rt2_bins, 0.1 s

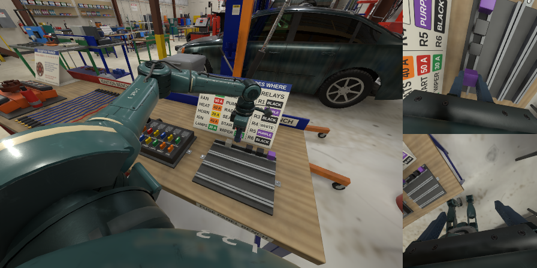R 393 -200 440, 0 0 -100, 0 -100 0, 110. L 530 248 91, 0 1 -100, -95 -32 0, 27. Base. Head 43 40. Camera 92 58 484, 56 52 -64, 68 -73 0

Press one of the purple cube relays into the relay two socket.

0 128 128 128 128 128 128 0 123 141 134 128 128 128 255 128 128 128 128 128
